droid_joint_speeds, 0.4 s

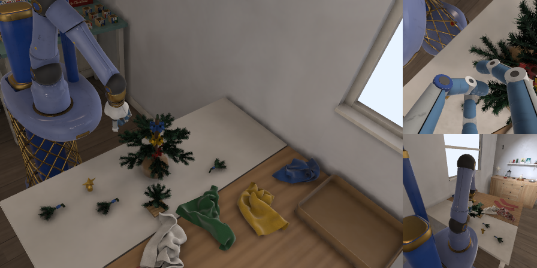R joints 2 13 23 129 9 49 -4, 325 145 235, -22 13 -97, 93 33 -17, 22, tips 0 19 123, 17 10 147, -17 9 147. Torso joints 575. Base. Camera 1255 -392 1211, -48 55 -68, 66 74 13

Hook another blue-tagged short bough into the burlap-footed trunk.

[0.99, 0.56, 0.25, 0.03, 0.02, -0.61, -2.20, 0.84, 0.000, 0.000, 0.000, 0.000, 0.000, 0.000, 0.000, 0.000, 0.000, 0.000, 0.000, 0.000, 0.000]
